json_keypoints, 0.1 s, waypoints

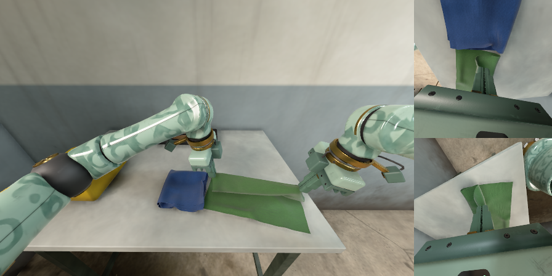R 478 -268 930, 19 17 -97, -96 22 -15, 1. L 536 -16 926, 9 -23 -97, 96 -22 14, 2. Base. Head 0 32. Camera 226 0 1242, 85 0 -52, 0 -100 0
{"right": {"points": [455.2, -287.7, 1046.1, 488.1, -270.1, 931.6, 467.6, -265.5, 928.4]}, "left": {"points": [524.5, 11.8, 1042.6, 546.2, -18.1, 927.9, 525.1, -13.3, 924.8]}, "base": [0.0, 0.0, 0.000], "head": [0.000, 0.551]}

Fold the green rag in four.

{"right": {"points": [439.3, -285.0, 1029.8, 469.3, -265.6, 914.8, 449.8, -262.3, 912.0]}, "left": {"points": [506.9, 14.2, 1026.2, 531.3, -13.8, 911.5, 507.4, -9.8, 908.0]}, "base": [-0.1, 0.2, 0.000], "head": [-0.002, 0.551]}
